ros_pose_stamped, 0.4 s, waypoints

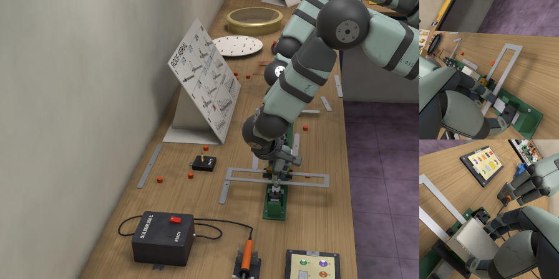R 460 21 913, 0 -3 -100, 0 100 -3, 32, tips 13 16 104, 20 61 105, 5 61 106, -9 36 47. L 444 141 920, 0 0 -100, 28 96 0, 14, tips 12 -21 104, 13 -58 105, 5 -36 62, -9 -34 55. Base. Camera 371 1168 1638, 19 -84 -51, -98 -20 -5
right_pose: {position: {x: 0.4595, y: 0.0206, z: 0.9128}, orientation: {x: 0.002, y: 1.000, z: -0.016, w: 0.003}}
right_gripper: {position: 0.0322}
right_thumb: {thumb_x: 0.0129, thumb_y: 0.0163, thumb_z: 0.1045}
right_index: {index_x: 0.0200, index_y: 0.0611, index_z: 0.1054}
right_middle: {middle_x: 0.0054, middle_y: 0.0612, middle_z: 0.1056}
right_ring: {ring_x: -0.0085, ring_y: 0.0359, ring_z: 0.0465}
left_pose: {position: {x: 0.4441, y: 0.1412, z: 0.9201}, orientation: {x: 0.143, y: 0.990, z: 0.002, w: 0.002}}
left_gripper: {position: 0.0136}
left_thumb: {thumb_x: 0.0125, thumb_y: -0.0208, thumb_z: 0.1043}
left_index: {index_x: 0.0128, index_y: -0.0576, index_z: 0.1054}
left_middle: {middle_x: 0.0048, middle_y: -0.0364, middle_z: 0.0620}
left_ring: {ring_x: -0.0088, ring_y: -0.0338, ring_z: 0.0554}
base: {forward: 0.0000, left: 0.0000, turn_left: 0.000}

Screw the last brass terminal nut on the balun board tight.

right_pose: {position: {x: 0.4588, y: 0.0259, z: 0.9021}, orientation: {x: -0.006, y: 1.000, z: -0.017, w: 0.002}}
right_gripper: {position: 0.0175}
right_thumb: {thumb_x: 0.0153, thumb_y: 0.0424, thumb_z: 0.0964}
right_index: {index_x: 0.0187, index_y: 0.0472, index_z: 0.1019}
right_middle: {middle_x: 0.0049, middle_y: 0.0488, middle_z: 0.1015}
right_ring: {ring_x: -0.0085, ring_y: 0.0355, ring_z: 0.0469}
left_pose: {position: {x: 0.4440, y: 0.1410, z: 0.9202}, orientation: {x: 0.143, y: 0.990, z: 0.003, w: 0.002}}
left_gripper: {position: 0.0133}
left_thumb: {thumb_x: 0.0130, thumb_y: -0.0205, thumb_z: 0.1046}
left_index: {index_x: 0.0127, index_y: -0.0571, index_z: 0.1054}
left_middle: {middle_x: 0.0047, middle_y: -0.0366, middle_z: 0.0623}
left_ring: {ring_x: -0.0088, ring_y: -0.0338, ring_z: 0.0555}
base: {forward: 0.0000, left: -0.0001, turn_left: 0.000}
